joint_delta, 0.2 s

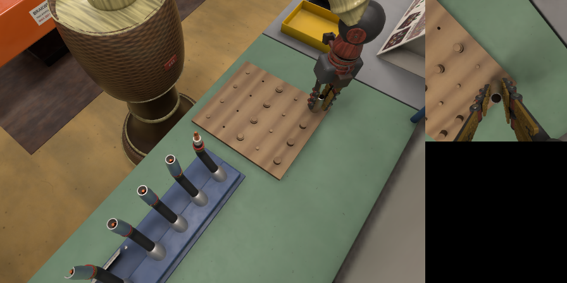R joints -9 37 31 72 0 40 53, 684 100 40, -1 0 -100, 70 71 0, 24. Torso joints 266. Camera 719 -423 711, -29 33 -90, 82 58 -5

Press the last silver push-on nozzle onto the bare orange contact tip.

R501486500509502501453488
